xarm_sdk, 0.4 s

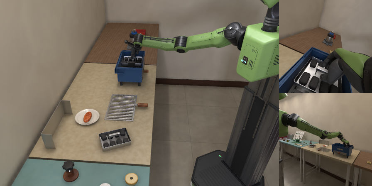R 434 -757 139, 19 -16 -97, -50 -86 4, 23, tips 16 28 124, 24 66 126, 7 66 125, -10 42 58. Base. Camera 1030 752 945, -32 -75 -57, -92 40 -1
arm.set_servo_cartesian([434.3, -757.4, 138.6, 177.4, -14.4, -29.6])
arm.set_gripper_position(204)
arm.move_thumb(15.7, 27.9, 124.0)
arm.move_index(24.1, 65.8, 125.6)
arm.move_middle(7.1, 66.0, 125.4)
arm.move_ring(-10.0, 41.7, 58.5)
base.move(0.0, 0.0, 0.0)

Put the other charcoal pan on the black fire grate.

arm.set_servo_cartesian([435.1, -757.1, 141.1, 177.4, -14.4, -29.6])
arm.set_gripper_position(225)
arm.move_thumb(14.7, 26.9, 124.0)
arm.move_index(24.0, 67.1, 125.7)
arm.move_middle(6.1, 67.0, 125.3)
arm.move_ring(-9.9, 40.1, 65.9)
